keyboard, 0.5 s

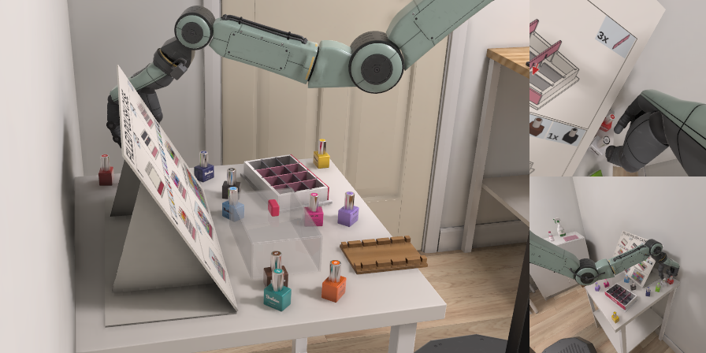R -248 545 1340, 0 100 0, -99 0 12, 13, tips 20 33 148, 21 79 150, 8 53 90, -13 48 80. Base. Camera 632, 1 42 91, 100 -2 0

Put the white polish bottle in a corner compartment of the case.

> a1 f26 s8 x9 thumb 0 7 0 index 1 -7 1
